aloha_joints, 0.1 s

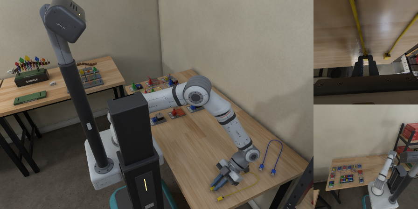R joints 131 59 88 -29 73 158, -327 -295 18, 0 71 -71, -100 -1 -1, 12. Torso joints 497. Base. Camera -748 101 910, 76 -27 -60, -38 -92 -7
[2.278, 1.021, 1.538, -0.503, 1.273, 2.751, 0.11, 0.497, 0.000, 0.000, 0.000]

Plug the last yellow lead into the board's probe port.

[2.278, 0.997, 1.554, -0.499, 1.271, 2.747, 0.00, 0.497, 0.000, 0.000, 0.000]
